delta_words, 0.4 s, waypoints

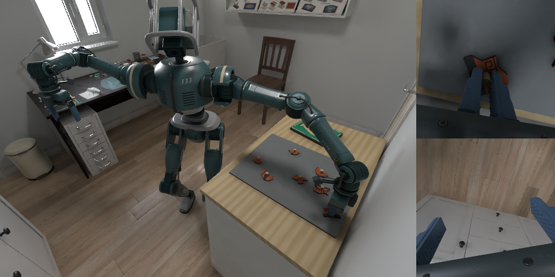R -647 445 770, 0 100 0, 96 0 -27, 110. L 429 706 438, 0 100 -1, 64 0 77, 11. Base. Camera 732, -3 61 79, 100 5 0

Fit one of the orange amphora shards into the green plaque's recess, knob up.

R right 0 L right 2 up 17 away 6 ccw 1 close 11 B500500500
